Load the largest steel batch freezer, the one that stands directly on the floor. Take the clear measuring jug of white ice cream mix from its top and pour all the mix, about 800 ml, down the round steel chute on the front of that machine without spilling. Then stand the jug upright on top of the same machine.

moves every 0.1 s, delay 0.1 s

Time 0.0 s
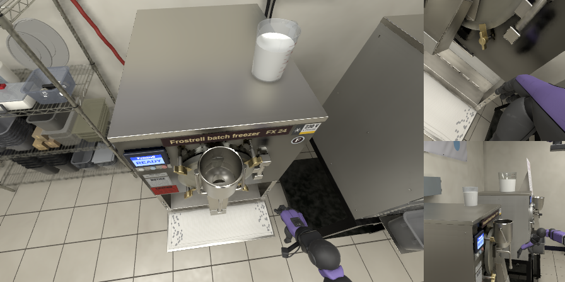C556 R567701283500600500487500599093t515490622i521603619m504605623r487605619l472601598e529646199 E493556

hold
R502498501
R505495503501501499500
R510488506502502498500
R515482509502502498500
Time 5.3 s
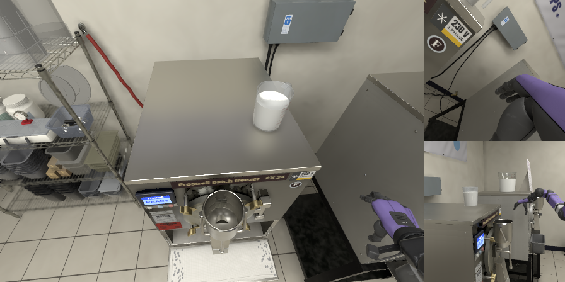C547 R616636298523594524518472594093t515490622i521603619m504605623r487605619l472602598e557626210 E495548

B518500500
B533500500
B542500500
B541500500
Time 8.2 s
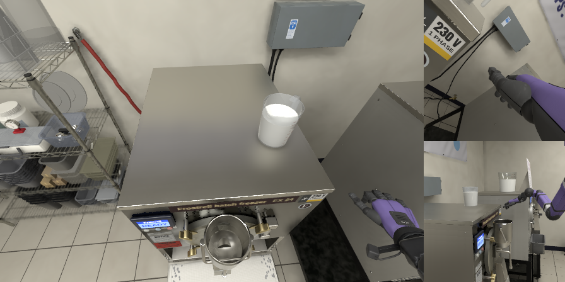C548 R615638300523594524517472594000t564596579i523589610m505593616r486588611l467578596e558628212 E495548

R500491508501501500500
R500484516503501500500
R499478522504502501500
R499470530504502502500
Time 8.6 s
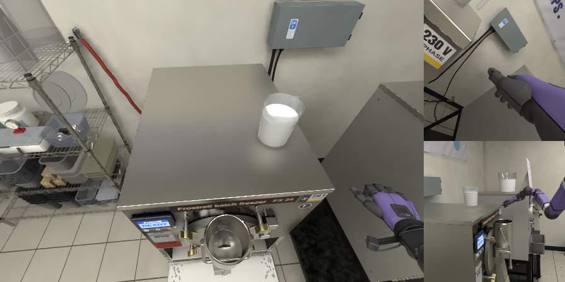C548 R615633305523594527518469593000t564596579i523589610m505593616r486587611l467577596e558626214 E495548

R498466535505502502500
R496464538506502503500
R494465539506502504500
R494464540506503504500
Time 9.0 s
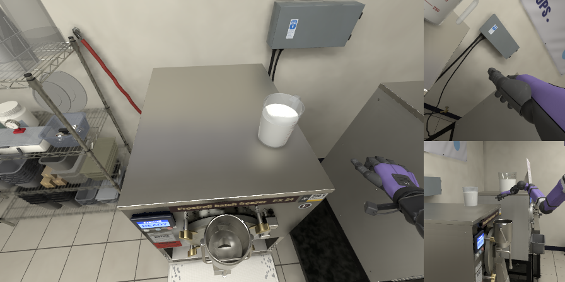C548 R613616323519592534523463590000t564596579i523589610m505593616r486587611l467577596e562616226 E495548

R492466540506503505500
R491467539506502506500
R490466539506502506500
R488467540506503506500
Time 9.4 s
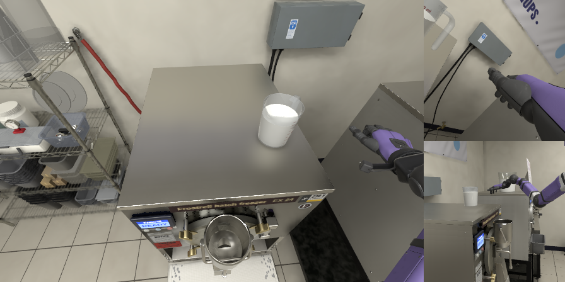C548 R609602340512591541530458585000t564596579i523589610m504593616r486587611l467577596e562605237 E495548

R486468540506503507500
R484468539505503508500
R483468538505504508500
R481470538505504508500
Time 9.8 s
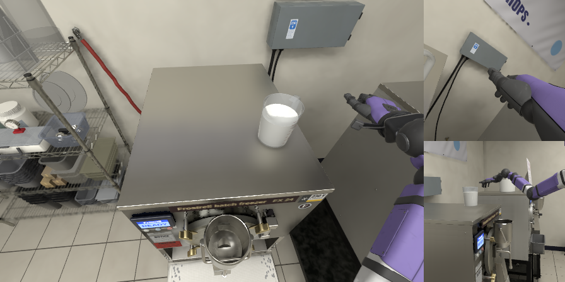C548 R602588358503588547540456580000t564596579i523589610m504593616r486587611l467577596e559592248 E495548

R479471538504504508500
R477471538504504508500
R474472537503505509500
R470475535503506509500
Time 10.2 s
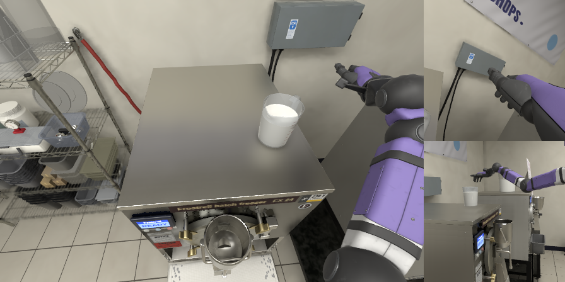C548 R592575374495586551550458575000t564596579i523589610m504593616r486587611l467577596e552578258 E495548

R466476534502507509500
R462481531501508510500
R459484528501508510500
R454494523499508509500
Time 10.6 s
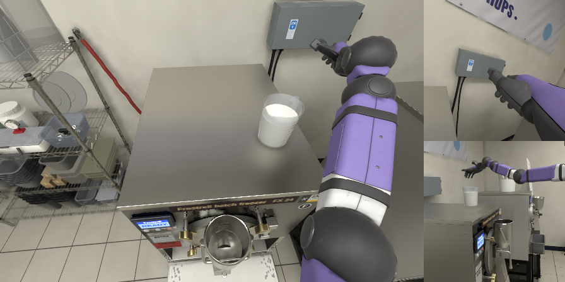C548 R576567388487583554564465568000t564596579i523589610m504593616r486587611l467577596e539564266 E495548

R452500518498509508500
R453509512498507506500
R458517506499505505500
R467520500499503504500
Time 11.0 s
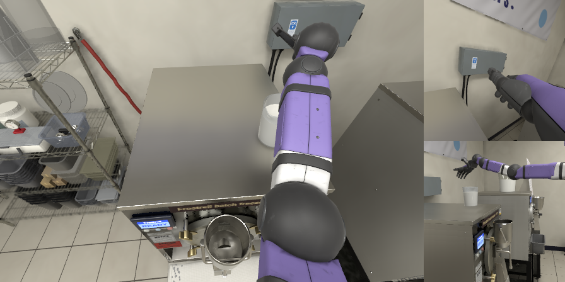C548 R558568393485583554573473563000t564596579i523589610m504593616r486587611l467577596e527560270 E495548

R475517497
R485512497500500501500
R491509498
R497504499
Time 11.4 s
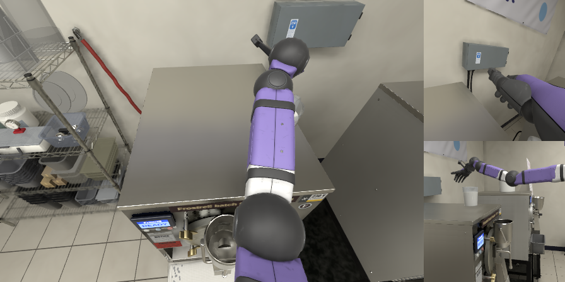C548 R549575392483583554575476561000t564596579i523589610m504593616r486587611l467577596e520570271 E495548

hold
hold
hold
R500503500
R499507500
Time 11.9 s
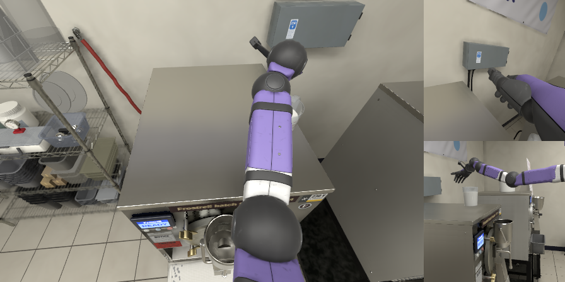C548 R548576392483583554575476561000t564596579i523589610m504593616r486587611l467577596e519572271 E495548

R499514500
R499519500
R500524498
R501525494
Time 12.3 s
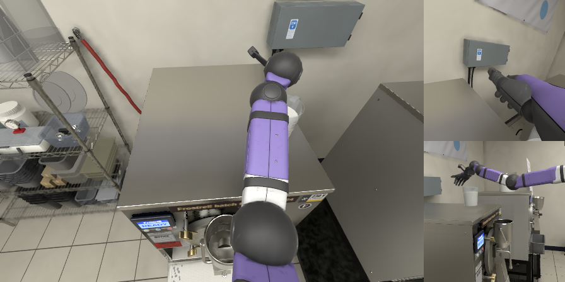C548 R548583392483583553575476562000t564596579i523589610m504593616r486587611l467577596e519578270 E495548

R505520489
R509510486
R514502486501501502500
R517499487501503505500
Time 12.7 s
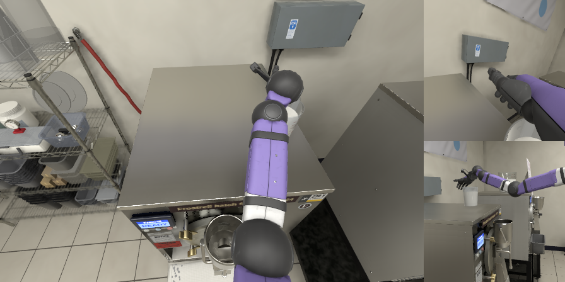C548 R551589386482582554576476561000t564596579i523589610m504593616r486587611l468577596e521588267 E495548

R522498484501505507500
R523497479502506508500
R522497475502506508500
R517497474502506508500l498499501
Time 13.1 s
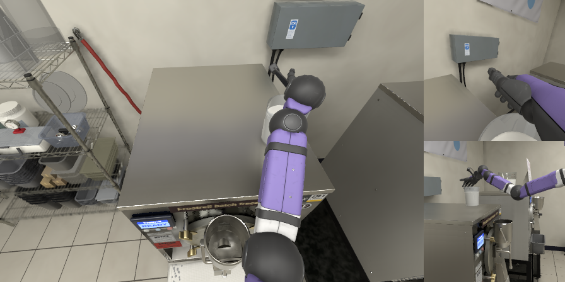C548 R559587379479579557582482555000t564596579i523589610m504593616r486587611l468577596e525592265 E495548

R512498477502505506500
R508499481501504505500
R504500487501503504500
R502500492500502503500l498498500
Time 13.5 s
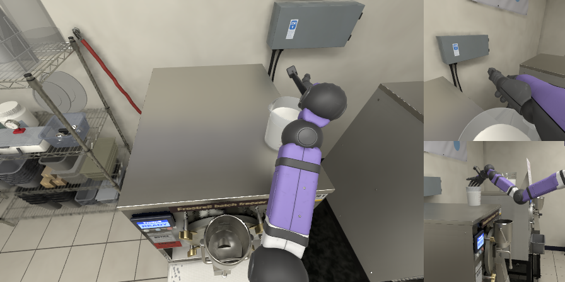C548 R564586370476576561587488549000t564596579i523589610m504593616r486587611l467577597e529600260 E495548

R501499496500501502500
R502497499501500501500
R504495500501500501500l499499499
R506493500502499502500
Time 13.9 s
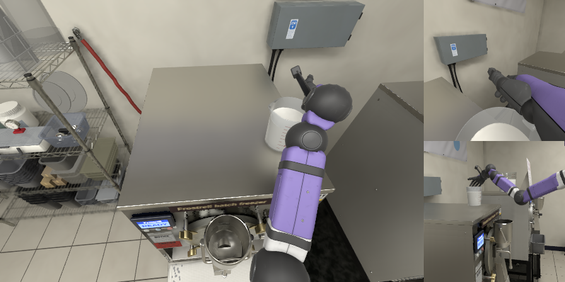C548 R565585369475575561587490548000t564596579i523589610m504593616r486587611l466576597e529600260 E495548

R507491500503499502500l500500499
R507491499502499502500l501501500
R506488500503498503500
R509488499503498503500
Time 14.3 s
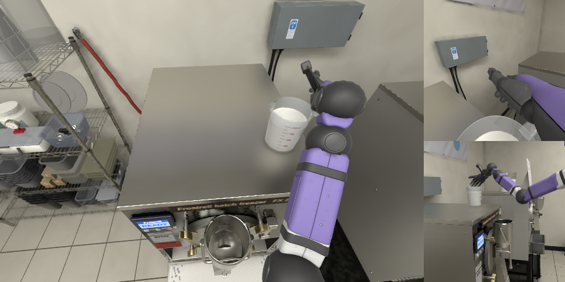C548 R568581369472572563587491549000t564596579i523589610m504593616r486587611l467576596e535599259 E495548

R509487497503497504500
R509486496504497505500
R513483493506496506500
R513482490507495507500
